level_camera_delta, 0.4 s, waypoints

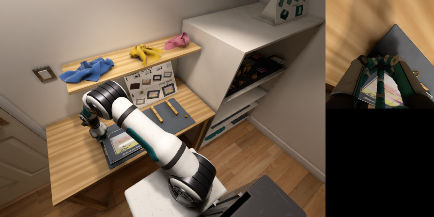R -403 866 466, 0 100 0, 95 0 32, 14, tips 0 -15 146, 15 -5 146, 10 11 147, -6 14 146, -15 -2 146. Base. Head -32 50. Camera 910, 0 77 64, 100 0 0

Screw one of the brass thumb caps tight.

R500499499500521500486t500519488i482511487m477484483r506472482l526504482 B500500500 E501500
